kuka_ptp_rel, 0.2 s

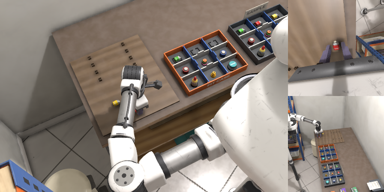R joints -82 87 102 128 -80 -82 57, 594 120 30, 0 0 -100, -97 23 0, 34. Torso joints 652. Base. Camera 122 418 1085, 41 -29 -87, -65 -76 -5

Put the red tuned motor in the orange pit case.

PTP_REL {A1 0.16, A2 0.07, A3 0.94, A4 -0.17, A5 0.51, A6 0.81, A7 -0.11}
SET_torso({t1 3.6})
